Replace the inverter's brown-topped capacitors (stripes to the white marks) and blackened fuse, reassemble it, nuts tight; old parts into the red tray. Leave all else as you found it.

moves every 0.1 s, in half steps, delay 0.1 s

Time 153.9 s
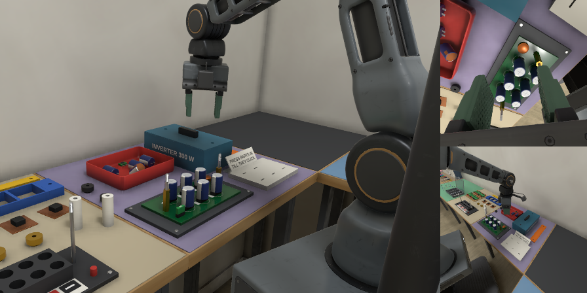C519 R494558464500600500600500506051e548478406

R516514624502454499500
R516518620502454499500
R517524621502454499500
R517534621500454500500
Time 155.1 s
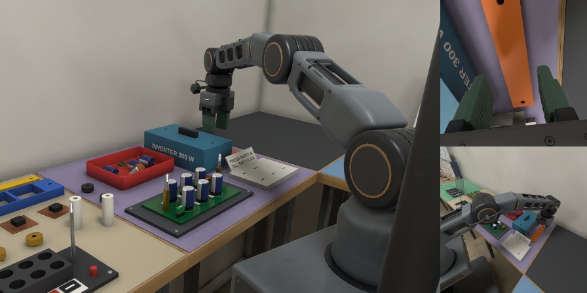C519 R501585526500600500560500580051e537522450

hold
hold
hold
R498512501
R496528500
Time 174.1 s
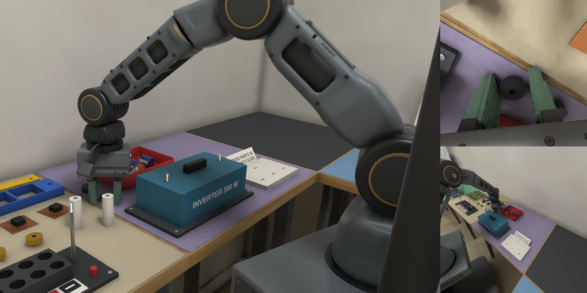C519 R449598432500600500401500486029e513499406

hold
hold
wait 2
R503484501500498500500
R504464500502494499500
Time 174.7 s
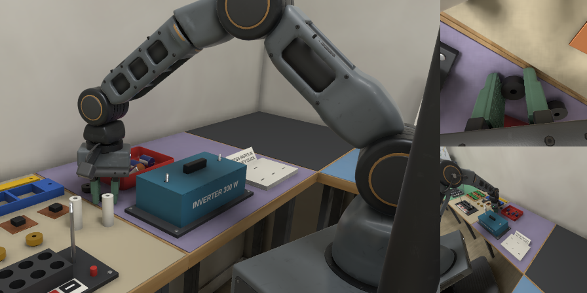C519 R449598432500600500401500486024e513499406

R514434496502476499500
R526414489500458500500
R549408481500446500500
R570418473499442498500
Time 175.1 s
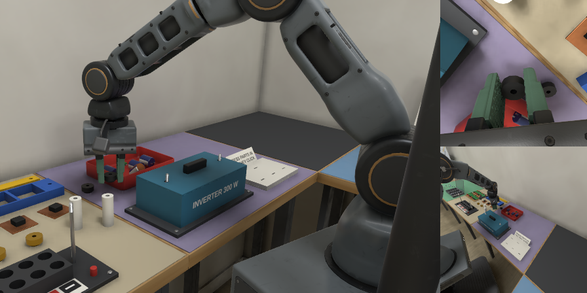C519 R453583430499600500406500465024e520492403

R586432468499440498500
R594448465499442498500
R590460467499448498500
R578470470501458497500
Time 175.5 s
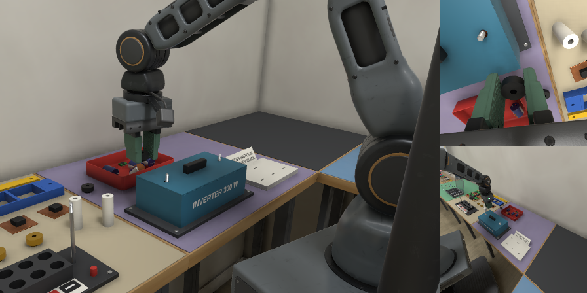C519 R471570424500600500429500429024e537480396

R553488479501474497500
R530504488500486500500
R512508497
hold
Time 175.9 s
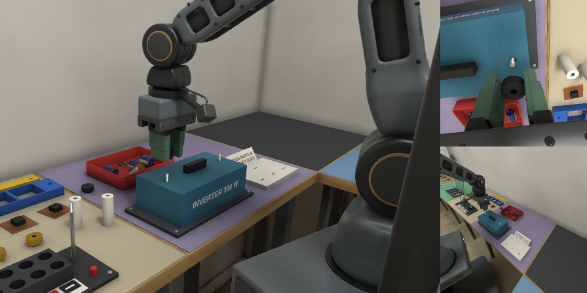C519 R481568420500600500442500418024e549475392

hold
R500500500
R500502500
R500512500
R500524500
R498530501
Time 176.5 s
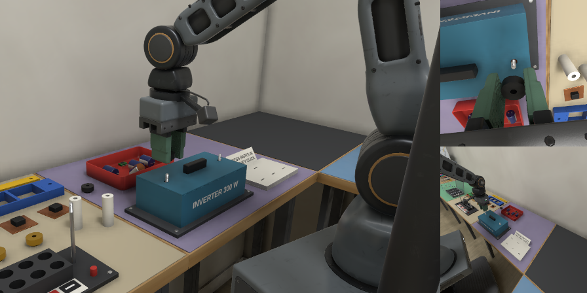C519 R481569420500600500442500418024e548475392

R500528500
R500522500
R500514500
R500510500
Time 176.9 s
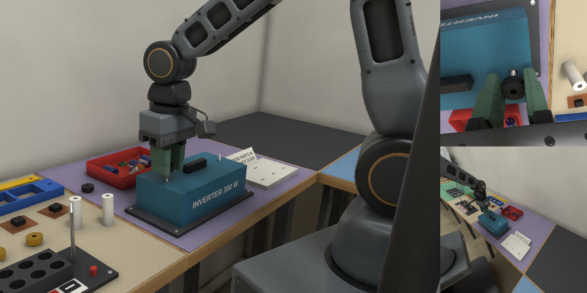C519 R481574420500600500442500418024e546476393

R500510500
hold
R500502500
hold
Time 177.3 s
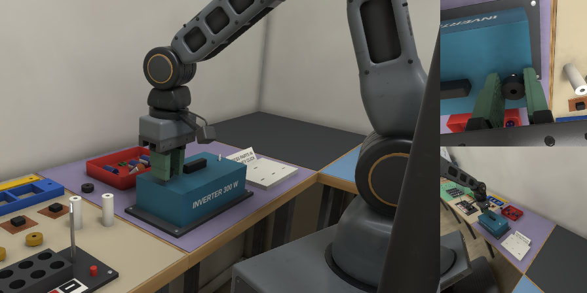C519 R481576420500600500442500418024e544476393

hold
R500506500
R500510500500504500500
R500510500500528500500
R498506501500556500500
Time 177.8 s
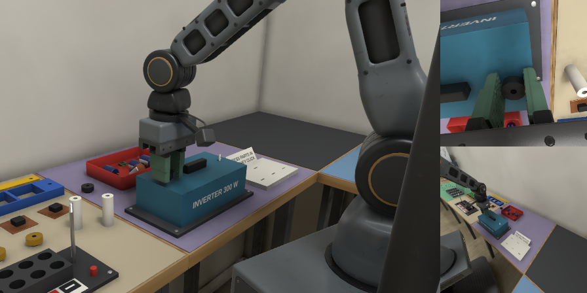C519 R481578420500600500441500419024e544477394

R497504499500588500500
R497504499500610500500
R497504499500620500500
R497504499499622503500
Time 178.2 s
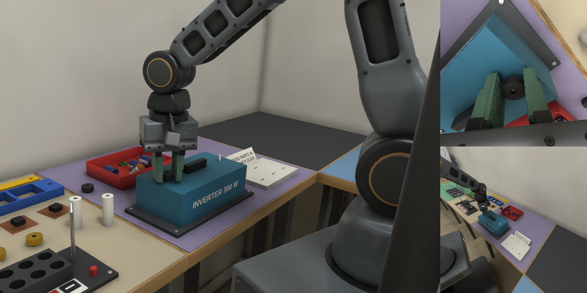C519 R481578420500600500403500474024e543477394

R497504499499624503500
R497502499501624502500
R497502499501624502500
R497504499499626503500
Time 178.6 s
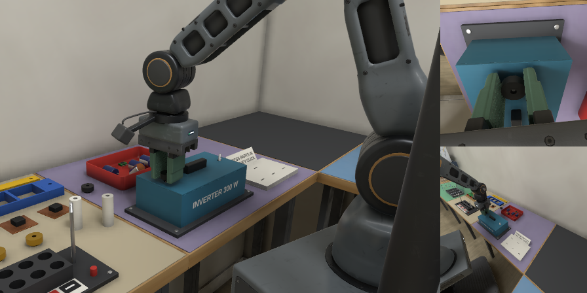C519 R481578420501600500419501559024e543477394

R497502499501624502500
R497502499501622502500
R497502499501624502500
R497502499501626502500
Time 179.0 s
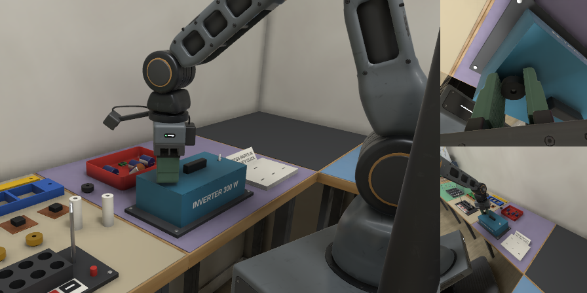C519 R481578420501600500494500600024e543477394

R497502499501626502500
R498502501501622502500
R498502501501624502500
R498502501501624502500
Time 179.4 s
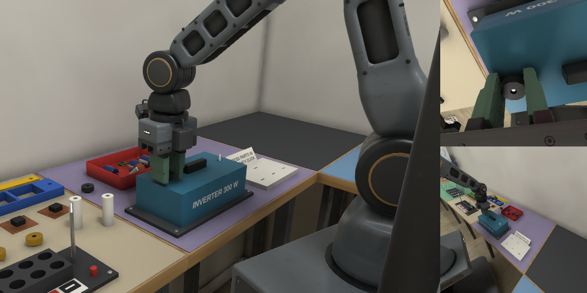C519 R481578420501600499566500575024e543477394

R498502501501624502500
R498502501503622501500
R498502501503624501500
R498502501501624502500
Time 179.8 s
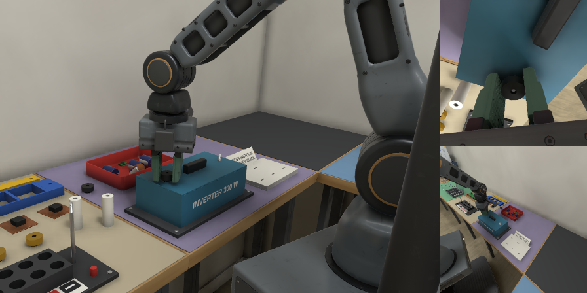C519 R481578420500600500600500496024e543477394

R498502501501624502500
R498502501501624502500
R498502501501622502500
R498502501501620502510
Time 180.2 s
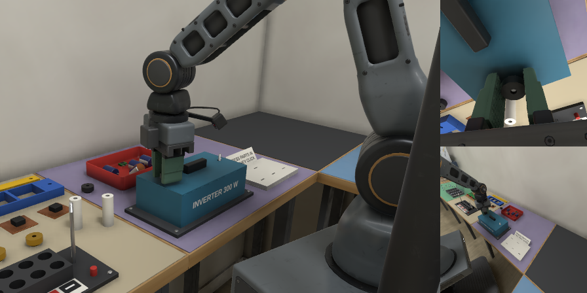C519 R481578420501600500559499419024e543477394

R498502501501600502508
R498502501501576502500
R498502501501544502500
hold
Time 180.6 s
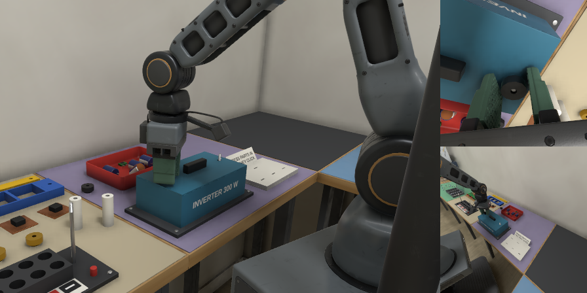C519 R481578420500600499486500401034e543477394

hold
hold
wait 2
R500500500500474500500
R500500500500442500500
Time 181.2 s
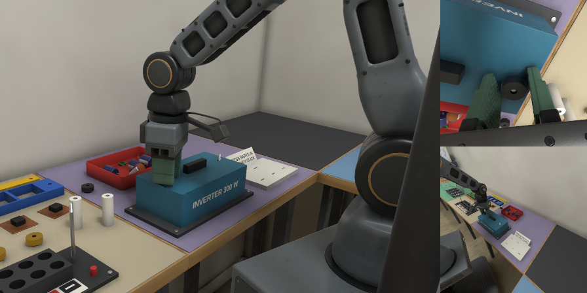C519 R481578420500600500484500401032e543477394

R500500500502410499500
R500500500502390499500
R500500500499380498500
R500500500499380498500
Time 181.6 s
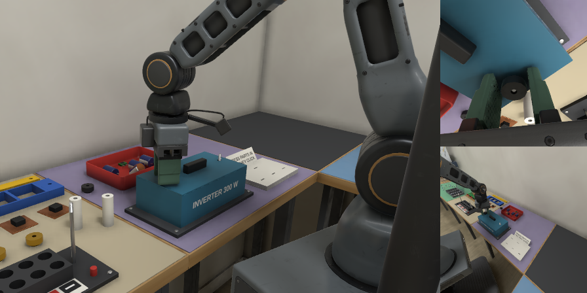C519 R481578420500600500542500409032e543477394

R500500500500378500500
R500498500500378500500
R500498500500378500500
R500500500500378500500
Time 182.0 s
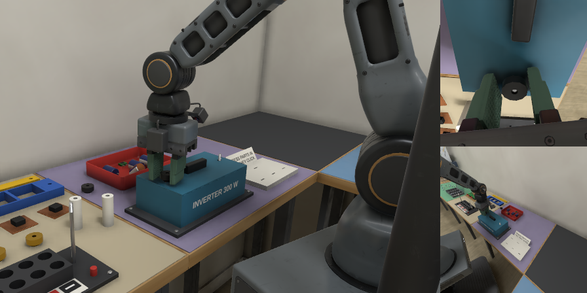C519 R481578420500600500597500474032e543477394

R502500499502378499500
R500500500502378499500
R500500500499376498500
R500500500499378498500
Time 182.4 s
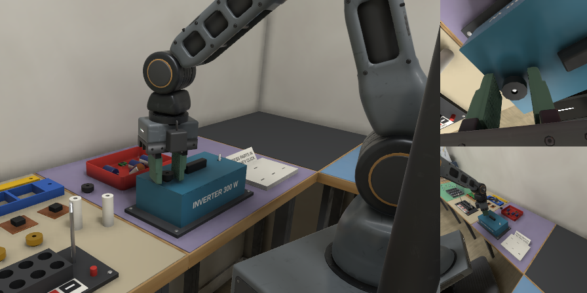C519 R481578420500600500580500559032e544477394

R500500500500378500500
R500500500502376499500
R501500502502378499500
R500498500500378500500
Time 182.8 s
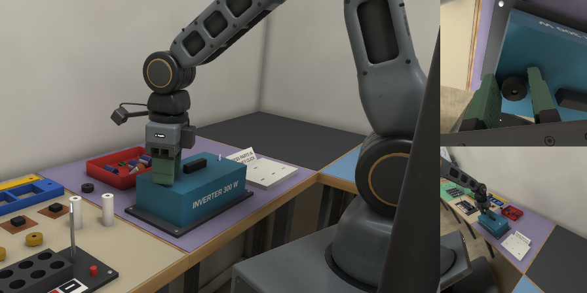C519 R481578420500600500505500600032e543477394

R500498500499378498500
R500500500501378497500
R500500500500378500500
R500500500500378500500
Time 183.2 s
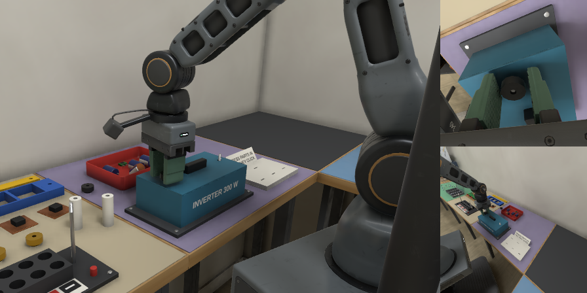C519 R481578420500600500433500574032e543477394

R501500502500378500500
R500500500500376500500
R500498500500378500500
R500498500502380499482
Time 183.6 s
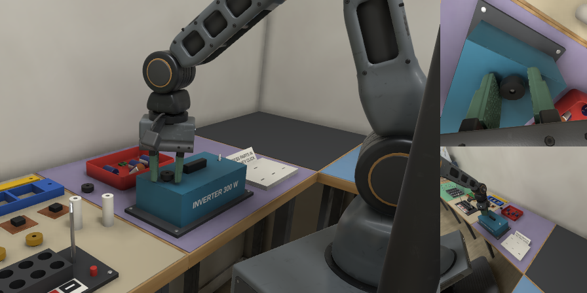C519 R481578420500600500401500485032e543477394

R500500500502400499500
R500500500500428500500
R500500500500484500500
R497500499500540500500
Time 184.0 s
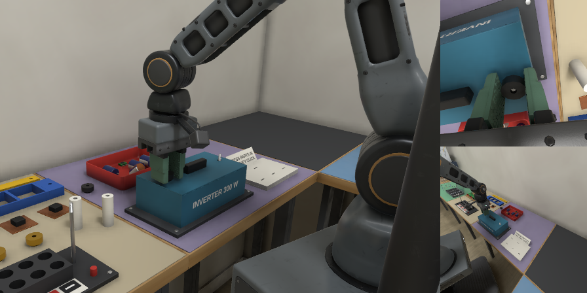C519 R481578420500600500436500423025e544477394

R498500501498586501500
R498500501498612501500
R497500499501624502500
R497500499501626502500
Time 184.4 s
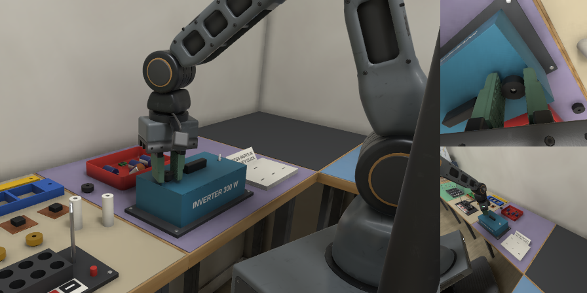C519 R481578420500600500412500453024e543477394

R497500499499624503500
R497500499499626503500
R497500499501628502500
R497500499501626502500
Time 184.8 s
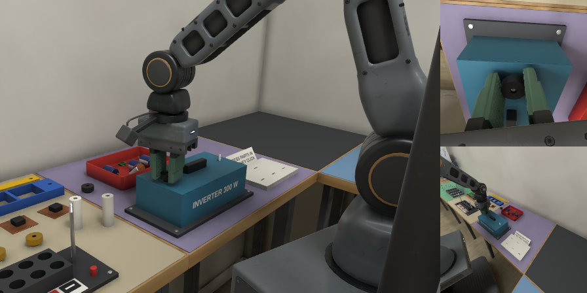C519 R481578420501600500408501539024e543477394

R497500499502626503500
R497500499502624503500
R497500499501624502500
R497500499501626502500
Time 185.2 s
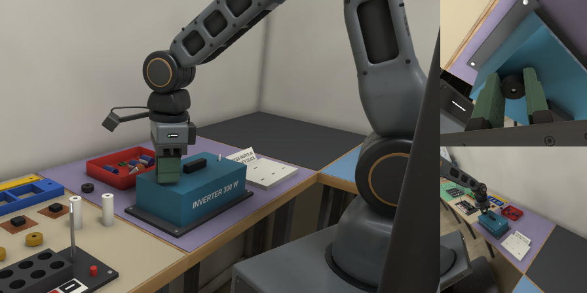C519 R481578420501600500472501596024e543477394

R497500499501626502500
R497500499501624502500
R498500501501624502500
R498500501501624502500
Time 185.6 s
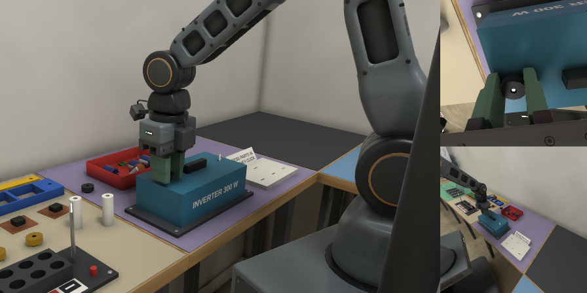C519 R481578420500600499566500575024e543477394

R497500499501624502500
R497500499501626502500
R497500499501624502500
R497500499501624502500
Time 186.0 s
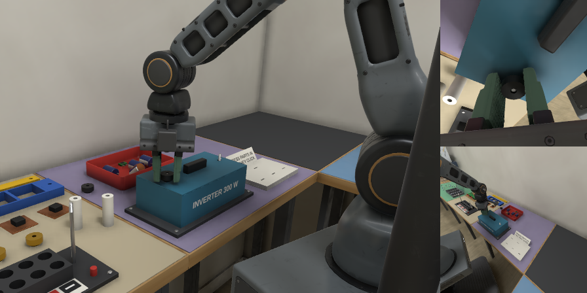C519 R481578420500600500600500496024e543477394

R497500499501624502500
R498500501501624502500
R498500501501622502500
R498500501501620502510
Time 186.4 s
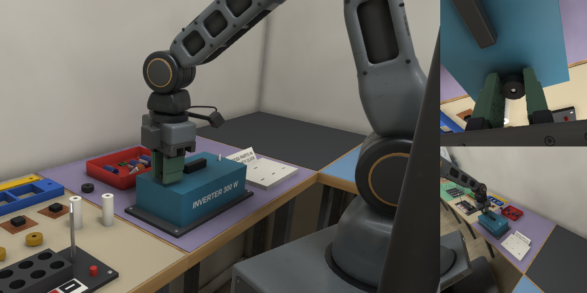C519 R481578420500600500559499420024e543477394

R498500501501600502508
R497500499501578502500
R497500499501542502500
hold
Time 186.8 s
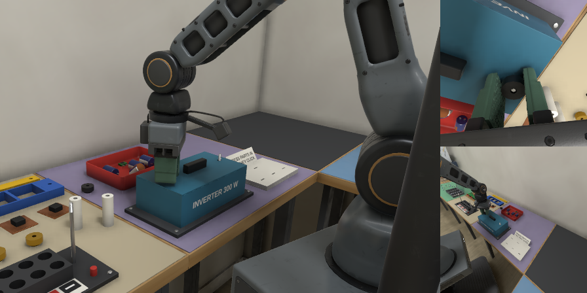C519 R481578420500600499490499401024e543477394

R500500500
hold
hold
hold
R500500500502474499500
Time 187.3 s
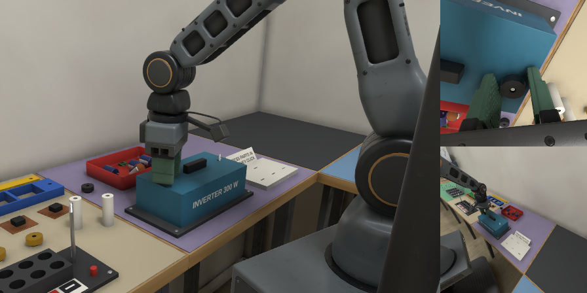C519 R480578420500600500484500401032e543477394

R500500500502442499500
R500500500499410498500
R501500502499390498500
R501500502500380500500
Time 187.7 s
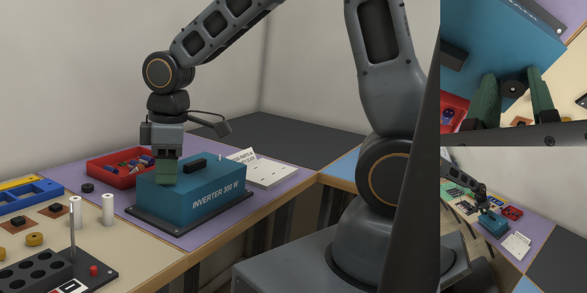C519 R480578420500600500521500402032e543477394

R500500500500376500500
R500500500500378500500
R500500500500378500500
R500500500502378499500
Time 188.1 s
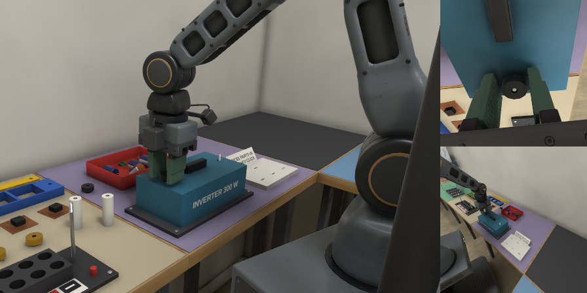C519 R481578420500600500583500444032e543477394

R500500500501378497500
R500500500499378498500
R500500500500378500500
R500500500500378500500
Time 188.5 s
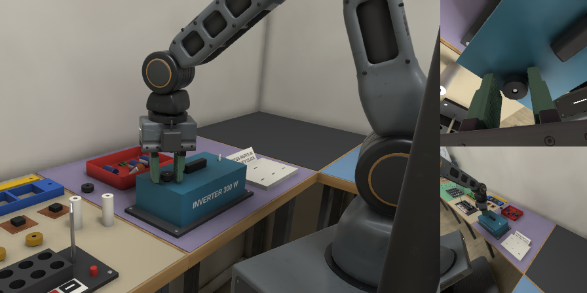C519 R480578420500600500592500540032e543477394

R500500500502378499500
R500500500501378497500
R500500500499376498500
R500500500500376500500
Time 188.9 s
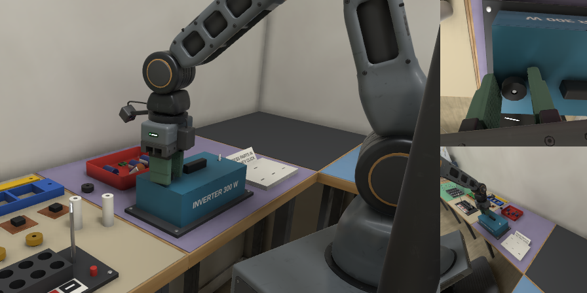C519 R480578420500600500538500592032e543477394

R501500502500378500500
R502498499500378500500
R500500500500376500500
R500500500502376499500
